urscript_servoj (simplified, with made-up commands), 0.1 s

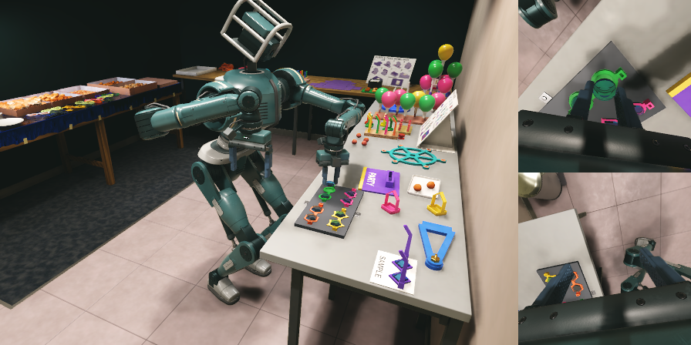R joints 112 82 -93 116 -79 105 110, 356 -386 920, 0 0 -100, -97 -25 0, 100. L joints 77 14 -85 94 78 -93 -142, 423 -6 760, 0 0 -100, 66 75 0, 32. Torso joints 247. Base. Camera 976 -1097 1349, -58 70 -42, 77 64 1
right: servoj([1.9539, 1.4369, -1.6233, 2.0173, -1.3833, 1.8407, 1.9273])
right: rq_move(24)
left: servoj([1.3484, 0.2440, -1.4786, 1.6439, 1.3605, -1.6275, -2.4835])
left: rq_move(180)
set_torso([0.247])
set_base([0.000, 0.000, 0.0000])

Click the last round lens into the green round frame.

left: servoj([1.3434, 0.2468, -1.4799, 1.6433, 1.3560, -1.6205, -2.4864])
left: rq_move(255)
